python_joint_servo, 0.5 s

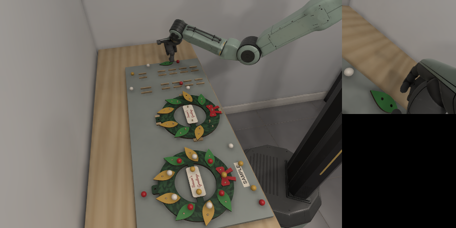R joints 7 38 65 -29 -78 50, 780 -178 918, 1 -2 -100, 53 -85 2, 23, tips 22 27 129, 22 86 130, 8 53 90, -14 48 80. Torso joints 688. Base. Camera 410 901 1636, 23 -65 -72, -95 -30 -3
arm.servo_j([0.129, 0.665, 1.131, -0.510, -1.366, 0.879])
arm.gripper.move(0.023)
arm.move_thumb(0.022, 0.027, 0.129)
arm.move_index(0.022, 0.086, 0.130)
arm.move_middle(0.008, 0.053, 0.090)
arm.move_ring(-0.014, 0.048, 0.080)
torso.move(0.688)
base.move(0.000, 0.000, 0.000)

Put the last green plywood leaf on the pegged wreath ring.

arm.servo_j([0.114, 0.730, 0.897, -0.571, -1.264, 1.049])
arm.gripper.move(0.024)
arm.move_index(0.022, 0.085, 0.130)
